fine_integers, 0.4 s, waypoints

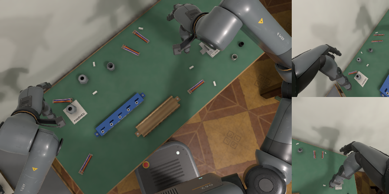R 585 -159 419, 0 0 -100, 100 0 0, 96, tips 17 -13 122, 29 106 123, 6 107 125, -18 107 121. L 528 300 368, 1 0 -100, -100 1 -1, 68, tips 17 12 122, 28 -100 125, 6 -44 76, -13 -40 68. Camera 319 44 1057, 17 -5 -98, -34 -94 -1
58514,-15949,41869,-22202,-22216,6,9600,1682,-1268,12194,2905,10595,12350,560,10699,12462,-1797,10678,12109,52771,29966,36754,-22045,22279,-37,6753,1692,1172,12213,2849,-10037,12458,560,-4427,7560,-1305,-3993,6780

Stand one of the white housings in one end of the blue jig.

58507,-15938,41887,-22205,-22217,3,9600,1682,-1267,12195,2905,10593,12351,560,10697,12462,-1797,10676,12109,54419,28117,30550,-18716,23247,-864,4296,1692,-228,12313,2640,-7734,10919,560,-4423,7536,-1296,-3998,6715
